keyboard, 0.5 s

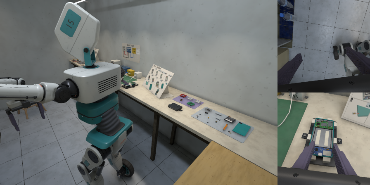R -140 593 1536, 57 64 51, 66 1 -75, 51. L -653 532 671, 0 100 0, 51 0 86, 128. Base. Camera 1446, 1 42 91, 100 -2 0

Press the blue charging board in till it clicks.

R> f1 x51
